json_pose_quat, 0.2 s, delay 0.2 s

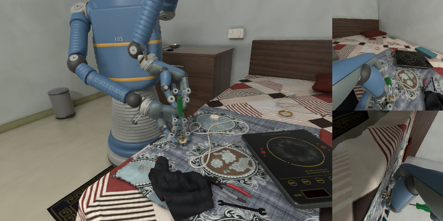R 587 443 24, 73 56 -40, -64 76 -11, 20, tips 26 42 198, 28 105 200, 11 72 101, -19 69 90. L 564 436 194, 50 24 -83, 53 -85 7, 4, tips 27 -54 198, 29 -96 201, 11 -71 102, -19 -68 91. Camera 1341 551 518, -89 -20 -41, -19 98 -6
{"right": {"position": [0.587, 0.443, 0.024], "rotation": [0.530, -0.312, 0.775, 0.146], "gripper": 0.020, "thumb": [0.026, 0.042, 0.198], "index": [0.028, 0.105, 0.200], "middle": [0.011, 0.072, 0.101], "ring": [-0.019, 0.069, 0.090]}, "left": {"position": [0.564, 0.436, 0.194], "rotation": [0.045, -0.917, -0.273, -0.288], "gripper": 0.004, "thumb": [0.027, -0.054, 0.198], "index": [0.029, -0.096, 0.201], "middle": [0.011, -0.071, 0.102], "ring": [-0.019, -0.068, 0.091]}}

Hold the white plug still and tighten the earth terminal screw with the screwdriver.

{"right": {"gripper": 0.005, "thumb": [0.027, 0.053, 0.196], "index": [0.029, 0.095, 0.198]}, "left": {"position": [0.563, 0.439, 0.194], "rotation": [0.038, -0.951, -0.088, -0.292], "gripper": 0.000, "thumb": [0.027, -0.065, 0.195], "index": [0.031, -0.083, 0.197]}}
